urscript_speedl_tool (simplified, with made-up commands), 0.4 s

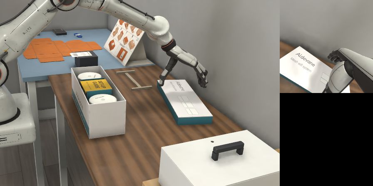R 216 559 1384, 0 100 0, 99 0 16, 136, tips 21 -27 169, 30 160 170, 6 160 172, -18 161 166, -40 158 139. Base. Camera 655, 2 41 91, 100 -5 0

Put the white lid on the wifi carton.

speedl(in_tool([-0.012, 0.009, 0.113, 0.00, 0.02, 0.00]), a=5)
rq_move(0)
set_thumb([0.000, 0.000, 0.000])
set_index([0.000, 0.000, 0.000])
set_middle([0.000, 0.000, 0.000])
set_ring([0.000, 0.000, 0.000])
set_little([0.000, 0.000, 0.000])
set_base([0.000, 0.000, 0.000])
